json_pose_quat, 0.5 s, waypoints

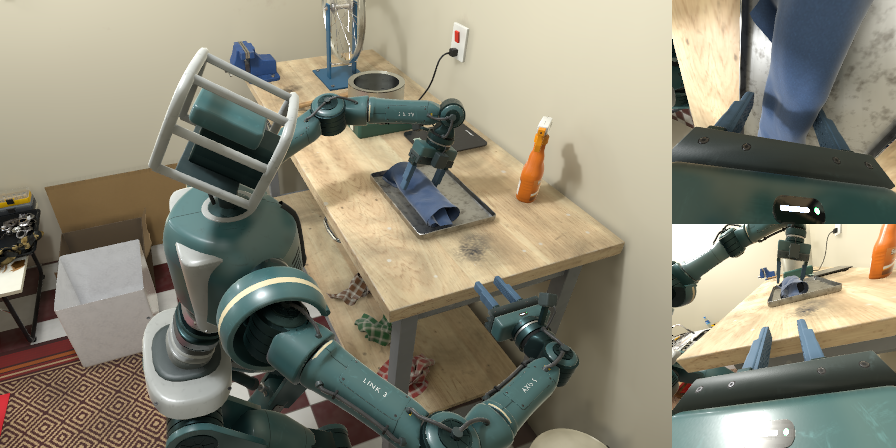R 511 -177 906, 1 100 0, 100 -1 0, 37. L 539 195 920, -34 0 -94, 94 0 -34, 80. Base. Camera -39 -773 1647, 27 75 -61, 94 -34 -1
{"right": {"position": [0.511, -0.177, 0.906], "rotation": [0.499, -0.500, -0.498, -0.503], "gripper": 0.037}, "left": {"position": [0.539, 0.195, 0.920], "rotation": [0.121, -0.696, -0.698, 0.121], "gripper": 0.080}, "base": [0.000, 0.000, 0.000]}

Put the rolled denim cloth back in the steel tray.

{"left": {"position": [0.546, 0.195, 0.951], "rotation": [0.091, -0.701, -0.702, 0.092]}}
